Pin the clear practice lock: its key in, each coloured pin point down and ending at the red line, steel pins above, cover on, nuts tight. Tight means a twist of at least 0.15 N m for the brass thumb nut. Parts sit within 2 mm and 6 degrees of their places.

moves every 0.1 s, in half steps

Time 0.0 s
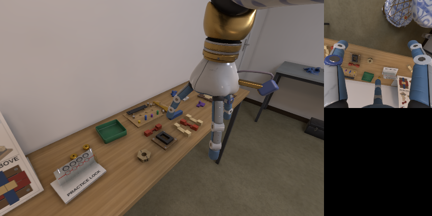C533 R529555318500600501415500447142t500418647i571541647m429541647e537497236

hold
B502498500
B506494502
B512489504
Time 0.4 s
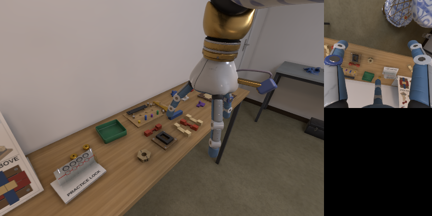C533 R529555320500600501415500447142t500418647i571541647m429541647e537497238

B519483505
B525478506
B530473508
B534470510
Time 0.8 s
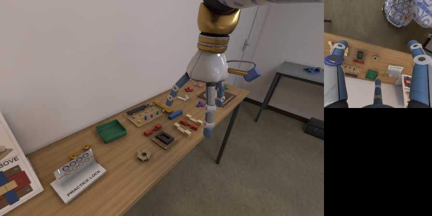C533 R529555335500600501416500445142t500418647i571541647m429541647e539497251

B538466511
B541463511
B544460512
B546459512
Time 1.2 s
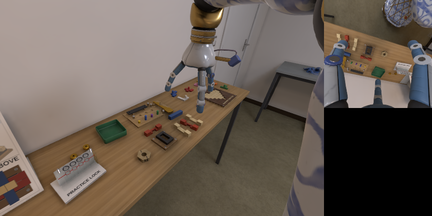C533 R529555358500600501418500442142t500418647i571541647m429541647e542497275

B546459512
B546459513
B545459513
B544461512
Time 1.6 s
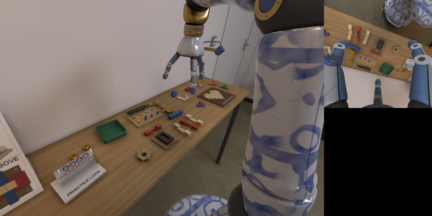C533 R528555384500600501421500439142t500418647i571541647m429541647e544497301

B541464511
B537467510
B533470509
B528474508
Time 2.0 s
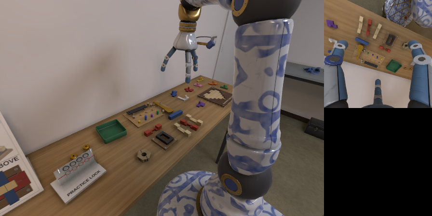C533 R526555405500600501423500437142t500418647i571541647m429541647e544497323

B523479506
B517485504
B511490503
B505495502
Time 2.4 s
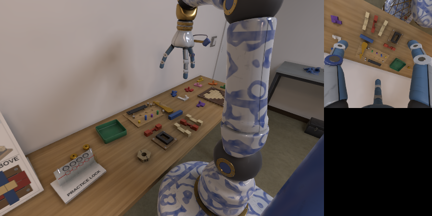C533 R525556413500600501423500436142t500418647i571541647m429541647e544497334

hold
hold
hold
hold
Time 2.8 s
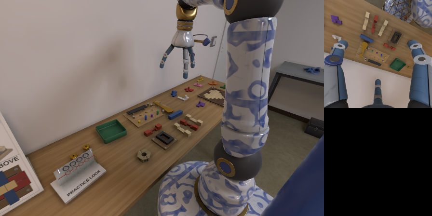C533 R525555413500600501423500436142t500418647i571541647m429541647e544497334

R499518511t500504500i496498500m504498500
R501538522500498500500t500510500i492495500m508495500
R501556536500496500500t500512500i490494500m510494500
R499570544500494500500t500510500i491495500m509495500
